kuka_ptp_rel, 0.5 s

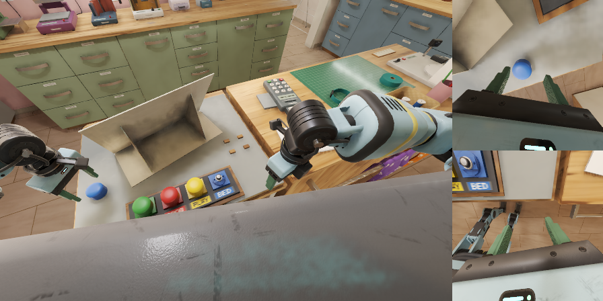R joints 81 52 -80 137 -102 94 57, 298 -196 165, 0 1 -100, 44 -90 -1, 70. L joints 58 69 -57 113 -106 87 -72, 388 381 112, 1 -1 -100, -93 37 -1, 69. Torso joints 504. Base. Head -9 54. Camera 104 -11 599, 58 -9 -81, -16 -99 0

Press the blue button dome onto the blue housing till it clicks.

R: PTP_REL {A1 -0.02, A2 -0.02, A3 -0.03, A4 -0.07, A5 -0.01, A6 -0.02, A7 -0.04}
L: PTP_REL {A1 0.09, A2 -2.14, A3 -3.75, A4 -7.20, A5 -1.87, A6 -4.70, A7 -7.25}
